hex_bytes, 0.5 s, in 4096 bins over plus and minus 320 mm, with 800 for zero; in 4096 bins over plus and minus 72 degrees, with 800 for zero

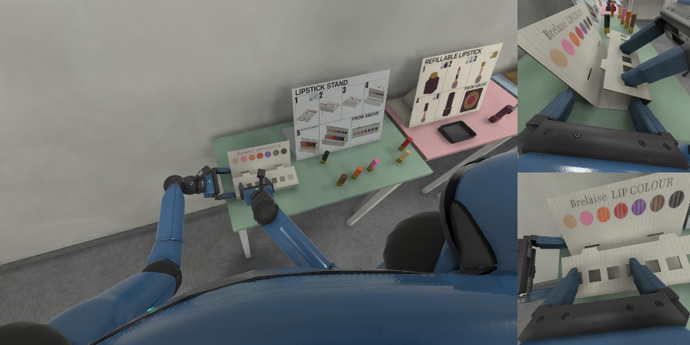R -18 740 392, -18 64 75, 97 0 23, 89. L -101 770 415, 85 43 29, 24 16 -96, 93. Base. Camera 797, 0 86 51, 100 0 0

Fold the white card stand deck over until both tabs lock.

7E77FF8128008008000C980183080080080080140A800800800
